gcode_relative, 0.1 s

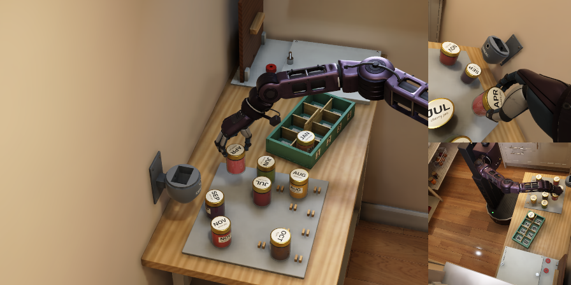R 669 -96 157, 0 0 -100, 76 64 0, 46, tips 13 10 104, 21 68 105, 5 68 105, -8 36 47, -18 35 43. Base. Camera 37 1151 1417, 37 -66 -66, -89 -45 -4

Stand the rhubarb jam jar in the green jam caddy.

G91 G1 X-8.6 Y-17.6 Z9.8 A0.0 B0.0 C0.3 S30.7
